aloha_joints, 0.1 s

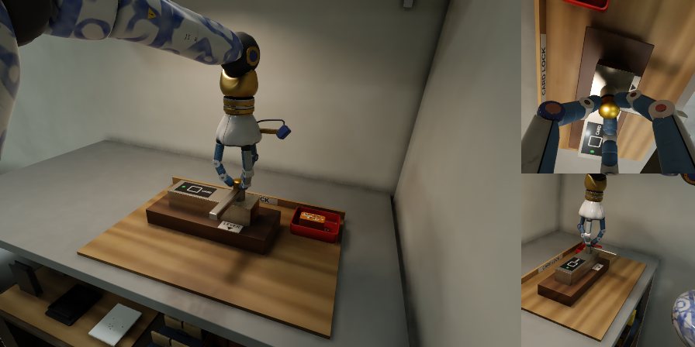R joints -32 43 -61 84 38 75 173, 567 -51 143, 1 0 -100, -91 42 -1, 19, tips 0 -17 145, 17 6 146, -13 10 146. Torso joints 454. Camera 56 -186 411, 89 15 -43, 19 -98 4
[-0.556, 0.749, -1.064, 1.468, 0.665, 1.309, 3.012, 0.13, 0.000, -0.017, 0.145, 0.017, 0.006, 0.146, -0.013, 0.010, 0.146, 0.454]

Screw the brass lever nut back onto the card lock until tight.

[-0.555, 0.750, -1.064, 1.468, 0.667, 1.308, 3.014, 0.04, 0.000, -0.018, 0.145, 0.018, 0.006, 0.146, -0.013, 0.011, 0.146, 0.454]
